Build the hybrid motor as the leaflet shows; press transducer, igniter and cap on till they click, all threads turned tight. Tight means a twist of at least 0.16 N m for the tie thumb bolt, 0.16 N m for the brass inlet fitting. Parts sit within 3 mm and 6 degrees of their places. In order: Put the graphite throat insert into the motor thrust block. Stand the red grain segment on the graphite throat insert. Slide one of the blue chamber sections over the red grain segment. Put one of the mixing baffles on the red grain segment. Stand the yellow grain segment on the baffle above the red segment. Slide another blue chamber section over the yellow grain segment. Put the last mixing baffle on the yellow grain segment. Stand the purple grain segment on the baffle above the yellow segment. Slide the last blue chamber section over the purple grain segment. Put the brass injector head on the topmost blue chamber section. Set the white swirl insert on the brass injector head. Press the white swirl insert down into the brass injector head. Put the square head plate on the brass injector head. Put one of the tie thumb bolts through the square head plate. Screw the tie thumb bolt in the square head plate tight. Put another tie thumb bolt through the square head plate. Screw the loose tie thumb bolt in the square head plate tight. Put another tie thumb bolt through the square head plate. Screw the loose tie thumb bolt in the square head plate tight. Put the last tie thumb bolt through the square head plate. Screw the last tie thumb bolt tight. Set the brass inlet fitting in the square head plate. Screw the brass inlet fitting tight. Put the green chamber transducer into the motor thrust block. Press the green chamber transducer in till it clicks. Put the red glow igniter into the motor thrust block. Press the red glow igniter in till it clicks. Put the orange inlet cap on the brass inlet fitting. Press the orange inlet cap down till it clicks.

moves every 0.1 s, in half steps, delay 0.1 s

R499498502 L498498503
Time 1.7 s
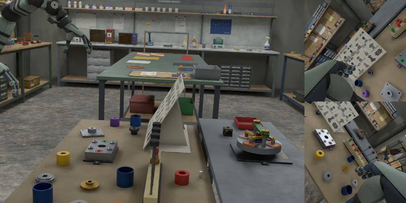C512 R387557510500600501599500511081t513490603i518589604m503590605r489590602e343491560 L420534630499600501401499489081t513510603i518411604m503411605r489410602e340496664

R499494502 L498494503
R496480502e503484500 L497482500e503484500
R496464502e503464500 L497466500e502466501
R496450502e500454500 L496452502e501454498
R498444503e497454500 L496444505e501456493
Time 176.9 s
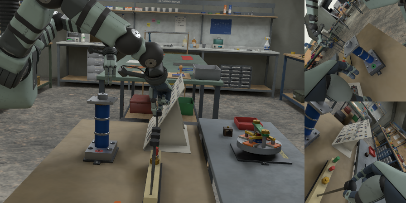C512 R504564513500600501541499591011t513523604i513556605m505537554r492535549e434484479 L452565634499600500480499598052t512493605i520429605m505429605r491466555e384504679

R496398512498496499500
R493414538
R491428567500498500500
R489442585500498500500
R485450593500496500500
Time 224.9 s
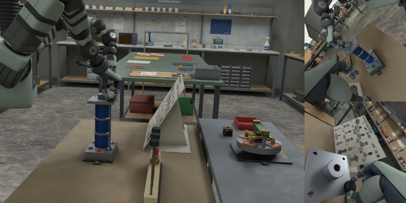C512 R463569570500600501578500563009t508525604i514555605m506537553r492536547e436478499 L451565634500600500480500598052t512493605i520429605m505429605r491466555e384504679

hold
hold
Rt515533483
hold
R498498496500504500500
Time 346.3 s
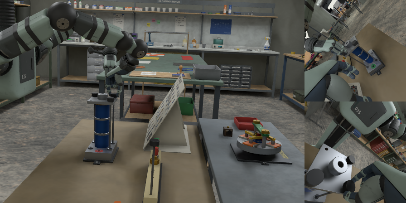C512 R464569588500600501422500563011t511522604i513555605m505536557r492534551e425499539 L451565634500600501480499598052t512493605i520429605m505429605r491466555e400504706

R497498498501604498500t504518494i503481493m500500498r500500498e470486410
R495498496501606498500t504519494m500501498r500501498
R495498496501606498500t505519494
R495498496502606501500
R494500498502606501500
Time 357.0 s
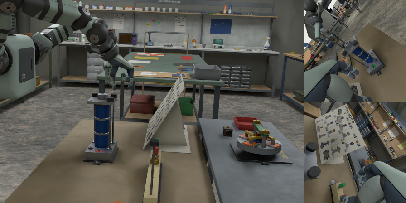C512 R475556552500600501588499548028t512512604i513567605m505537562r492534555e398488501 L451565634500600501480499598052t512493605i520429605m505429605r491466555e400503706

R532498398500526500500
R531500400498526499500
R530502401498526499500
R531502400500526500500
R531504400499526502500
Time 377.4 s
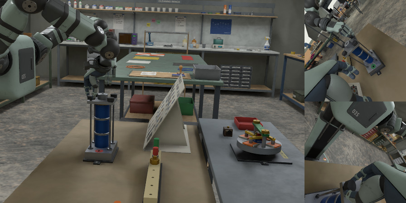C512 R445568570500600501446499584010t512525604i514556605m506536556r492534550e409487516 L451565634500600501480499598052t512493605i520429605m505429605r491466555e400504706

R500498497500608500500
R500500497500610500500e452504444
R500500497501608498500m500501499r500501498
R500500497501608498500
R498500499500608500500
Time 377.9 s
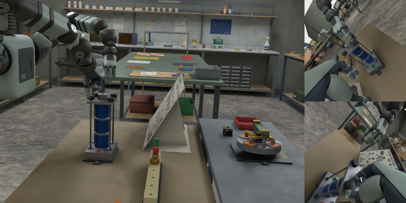C512 R445568570501600501541499591010t513524604i514556605m506537553r492534548e396488499 L451565634500600501480499598052t512493605i520429605m505429605r491466555e400503706

R498500499500606500500e490452558
R498500499500602500500t503518494r500501500e509458576
R500500497500600500500e524464593
R500500497500602500500e530466616
R498500499500606500500e526472635
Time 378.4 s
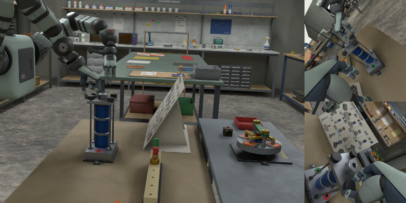C512 R445568570500600500598500522010t514524604i514556605m506537553r492536547e395478514 L451565634500600501480499598052t512493605i520429605m505429605r491466555e400503706

R498500499501608498500
R498500499501610498500
R500500497501594498500
R500500497501554498500
hold
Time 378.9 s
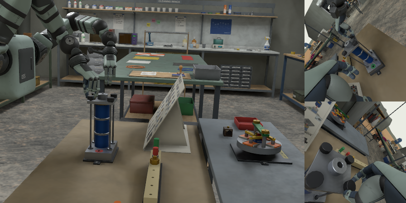C512 R445568571500600500581500442011t513523604i514555605m506537553r492536547e399473547 L451565635500600501480499598052t512493605i520429605m505429605r491466555e400503706

R498500496502504501500
hold
hold
hold
R498500499500496500500t503517495i502484495
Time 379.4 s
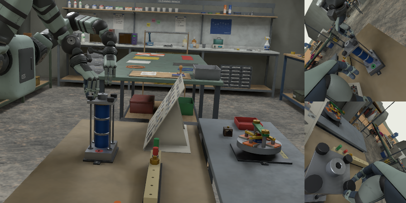C512 R445568571500600500576500435011t513523604i514555605m506537553r492536547e399474549 L451565634500600501480499598052t512493605i520429605m505429605r491466555e400503706

R498500499500486500500t501507498i500493498
R498500499500450500500t500499500i500501500e501496450
R498500499500414500500
R497500498500396500500t500499500i501500500
R497500495500396500500t500499500i501500500
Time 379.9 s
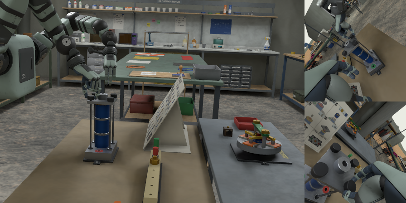C512 R445568571500600500597500474014t514521604i513557605m506537553r492536547e398473539 L451565634500600501480499598052t512493605i520429605m505429605r491466555e400503706

R497500498500398500500t499498500i500502500e503556342
R498498499500402500500t499497500i500503500
R498498499500400500500
R498498499498398499500t500498500i500501500m500499502r500499502
R498500499498394499500m500500505r500499504
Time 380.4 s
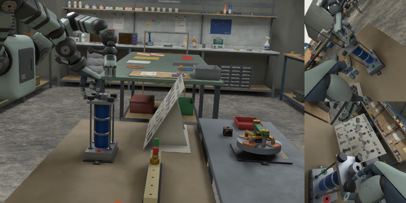C512 R445568571500600501579500561018t513519604i514560605m506537553r492536547e397487502 L451565634500600501480499598052t512493605i520429605m505429605r491466555e400504706

R498500499498392499500i499500500m500499506r500498505
R500498500500390500500m500500505r500499505
R499498502500390500500m500500504r500500504
R497500500500388500500m500500503r500500503
R497500500500388500500e557488570
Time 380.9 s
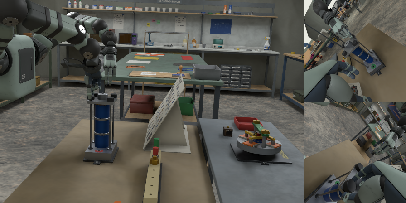C512 R445568570500600500493500600018t513518604i513561605m506537560r492534554e402496497 L451565634500600501480499598052t512493605i520429605m505429605r491466555e400504706

R496498502500390500500
R494498501500390500500
R494500501498390499500
R496498502498390499500
R496498502500392500500
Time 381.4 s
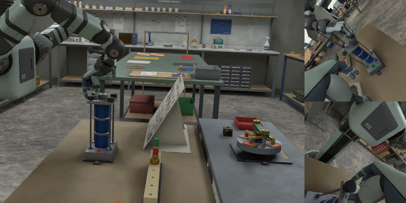C512 R445569571501600501412500547018t513518604i513561605m506536562r492534555e414489522 L451565634500600501480499598052t512493605i520429605m505429605r491466555e400503706

R496498499500390500500
R497500498500414500500
R497498498500458500500
R497500495500488500500
hold
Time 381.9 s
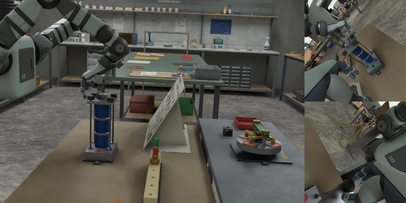C512 R445568571500600501402500480018t513518604i513561605m506536562r492534555e410483554 L451565635500600501480499598052t512493605i520429605m505429605r491466555e400503706

hold
R498500499500504500500t500503500i500496500
R498500499500506500500t500505500i500495500
R498500499500508500500i500494500
R498498496500508500500t500504500
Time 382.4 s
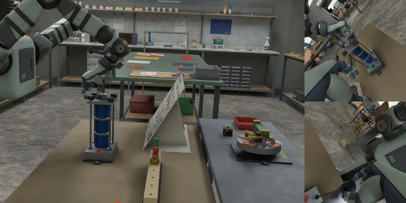C512 R445568571500600501402500481015t513520604i513558606m506536562r492534555e411483554 L451565634500600501480499598052t512493605i520429605m505429605r491466555e400503706

R498498496500508500500t500503499i501495499
R498500499500514500500t501511497i502487496m500500498r500500498
R498500499501548498500t502516495i503482494m500500497
R498500499501586498500t501510498i501489497r500500497e517514391
R498500496501606498500t500511497i501488496m500500497
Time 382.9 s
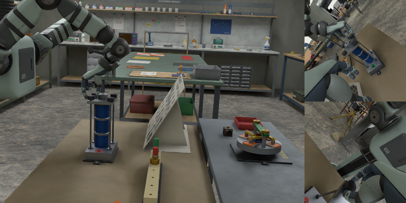C512 R445568571501600501400501509011t513523604i513556605m506536560r492534554e413484546 L451565635500600501480499598052t512493605i520429605m505429605r491466555e400503706

R498498496500610500500t501512497i501486496m500500497r500500498
R500498497502610501500t502514496i502484495r500500498e481524370
R501500498503608500500t504515495i503482494m500500497r500500498
R500500497501610498500t503517495i503480493r500500498
R500498497500610500500m500500498r500500498
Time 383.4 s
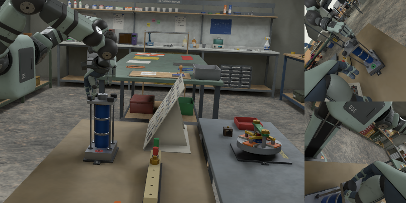C512 R445569570500600501444499583010t512524604i513556605m506537556r492534551e409488513 L451565634500600501480499598052t512493605i520429605m505429605r491466555e400503706

R500498497500610500500m500501498r500501498e449512432
R500500497500610500500
R501500496501610498500e463496473
R501500496500608497500r500501499
R501500496498606499500
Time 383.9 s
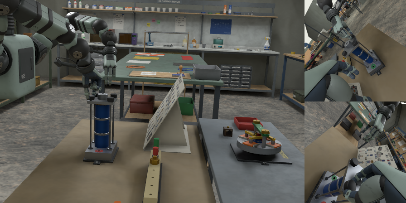C512 R445568571500600501548499588011t513524604i512556605m506538553r492535548e396489498 L451565634500600501480499598052t512493605i520429605m505429605r491466555e400503706

R500500497498604499500e500452564
R498500496498604499500
R499500494500602500500e515448616
R498500496500602500500e517458633
R498500496500606500500
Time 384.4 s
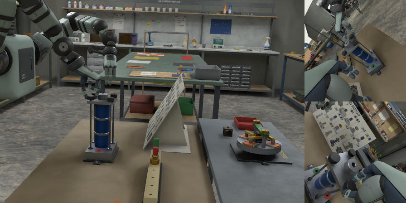C512 R445568571499600501599500514011t514523604i512555605m506538553r492535548e396477517 L451565635500600501480499598052t512493605i520429605m505429605r491466555e400503706

R498500496498610499500
R497500495500610497500e509500627
R497500495500578497500
R497500495501534498500
hold
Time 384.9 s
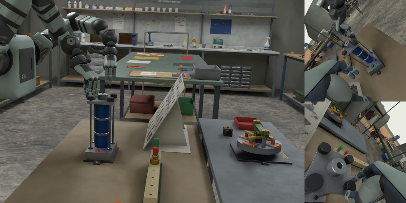C512 R445569571500600500579500438011t514523604i512555605m506537553r492535548e398473549 L451565635500600501480499598052t512493605i520429605m505429605r491466555e400503706

hold
R497498498500500500500t500518494i503482494r500501499
hold
hold
hold
hold
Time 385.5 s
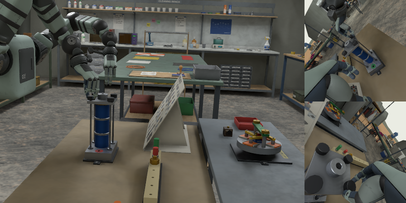C512 R445568571500600500576500435011t514523604i512555605m506537553r492536547e398473550 L451565634500600501480499598052t512493605i520429605m505429605r491466555e400503706

R497498498500500500500
hold
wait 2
R497500498500494500500t500511497i502488497
R498500496500484500500t500502500i500498500
R498500496500448500500t500499500i500501500
